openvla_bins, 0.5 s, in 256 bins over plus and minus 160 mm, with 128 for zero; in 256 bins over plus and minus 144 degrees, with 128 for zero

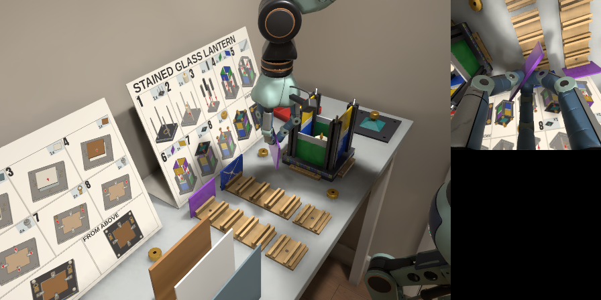R 101 -28 807, 4 81 59, -99 9 -6, 0, tips 0 -10 146, 6 5 145, -5 4 145. Base. Camera 1396, -3 -81 -58

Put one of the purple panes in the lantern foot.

186 57 144 127 105 110 0 128 128 128 128 128 128 128 129 129 128 128 128
